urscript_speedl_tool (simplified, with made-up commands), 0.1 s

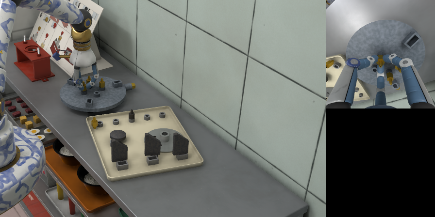R -248 969 1703, 0 100 0, 43 0 90, 12, tips 0 -14 146, 13 7 146, -12 7 146. Base. Camera 1040, 2 53 85, 100 -4 0

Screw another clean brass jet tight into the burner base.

speedl(in_tool([-0.003, 0.004, 0.001, 0.01, -0.06, 2.00]), a=5)
rq_move(255)
set_thumb([0.000, 0.000, 0.000])
set_index([0.000, 0.000, 0.000])
set_middle([0.000, 0.000, 0.000])
set_base([0.000, 0.000, 0.00])
